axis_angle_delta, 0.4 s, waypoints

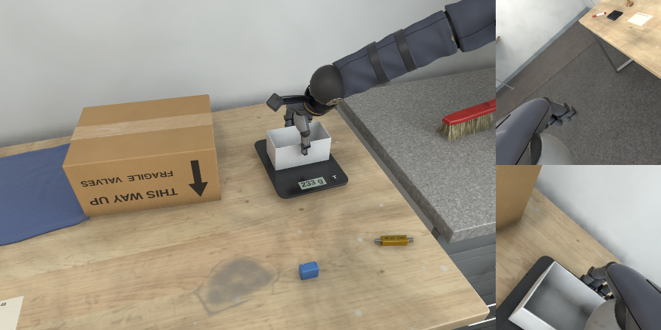R 336 -780 69, 0 0 -100, 4 -100 0, 69, tips 15 5 124, 21 89 125, 4 89 125, -13 88 122, -28 88 109. L 436 -65 281, 0 0 -100, -100 0 0, 96, tips 15 12 123, 21 -106 124, 4 -106 125, -13 -107 122, -28 -104 102. Camera 590 -92 619, -14 -75 -65, -97 23 -5

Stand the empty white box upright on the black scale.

right position: 0.0 0.0 -0.1; gripper: 7.3; thumb: 0.0 -0.2 0.0; index: 0.0 0.2 0.0; middle: 0.0 0.2 0.0; ring: 0.0 0.2 0.0; little: 0.0 0.1 0.0
left position: 0.0 0.0 0.0
